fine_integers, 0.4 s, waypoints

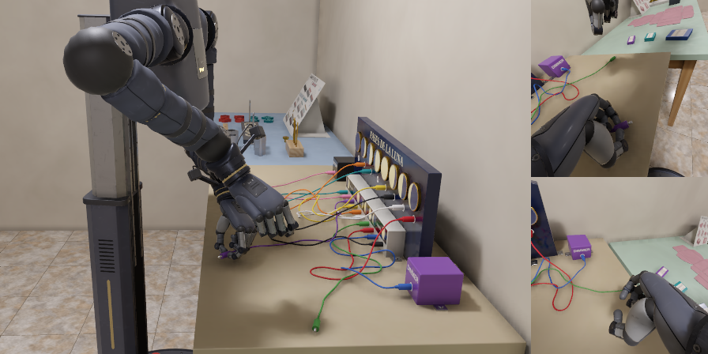R 335 -329 138, 22 27 -94, 77 -64 -1, 10, tips 17 29 106, 17 65 108, 6 43 74, -10 40 66, -21 39 59. L 216 -197 14, -22 -27 -94, -78 62 0, 0, tips 18 -36 105, 18 -57 107, 7 -44 69, -10 -40 62, -21 -40 56. Base. Camera 375 -1306 558, -6 95 -30, 100 8 2
33530,-32861,13826,-26759,-12471,-4678,974,1712,2940,10614,1748,6510,10799,639,4319,7412,-964,4023,6603,-2112,3948,5947,21560,-19701,1382,12192,-25366,2181,0,1792,-3591,10528,1849,-5729,10726,652,-4385,6900,-970,-4043,6170,-2073,-3957,5558,0,0,0

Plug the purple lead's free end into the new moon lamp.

33510,-32918,13839,-26761,-12471,-4679,1033,1639,2946,10616,1732,6529,10857,637,4329,7433,-966,4024,6580,-2132,3950,5900,24100,-13493,4382,14779,-24192,2590,0,2159,-5808,9046,2392,-3520,9086,654,-4387,6460,-965,-4085,5750,-2099,-4015,5256,11,1,-1
